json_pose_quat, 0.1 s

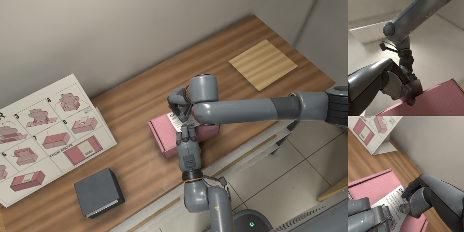R 553 46 92, -12 -5 -99, 93 35 -13, 16, tips 16 30 124, 25 62 125, 6 63 125, -13 40 67. L 482 54 106, 88 -32 -34, -36 -1 -93, 0, tips 17 -39 122, 24 -51 124, 6 -50 123, -14 -43 57. Base. Camera 158 202 858, 46 -15 -88, -43 -90 -7
{"right": {"position": [0.553, 0.046, 0.092], "rotation": [0.036, -0.567, -0.821, 0.055], "gripper": 0.016, "thumb": [0.016, 0.030, 0.124], "index": [0.025, 0.062, 0.125], "middle": [0.006, 0.063, 0.125], "ring": [-0.013, 0.040, 0.067]}, "left": {"position": [0.482, 0.054, 0.106], "rotation": [0.296, -0.514, 0.638, -0.492], "gripper": 0.000, "thumb": [0.017, -0.039, 0.122], "index": [0.024, -0.051, 0.124], "middle": [0.006, -0.050, 0.123], "ring": [-0.014, -0.043, 0.057]}, "base": [0.000, 0.000, 0.000]}

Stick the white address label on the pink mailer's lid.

{"right": {"position": [0.552, 0.047, 0.085], "rotation": [0.037, -0.567, -0.821, 0.055], "thumb": [0.017, 0.031, 0.124], "index": [0.025, 0.063, 0.125], "middle": [0.006, 0.064, 0.125]}, "left": {"position": [0.482, 0.054, 0.107], "gripper": 0.001, "thumb": [0.018, -0.053, 0.117], "index": [0.023, -0.041, 0.120], "middle": [0.006, -0.043, 0.119]}}
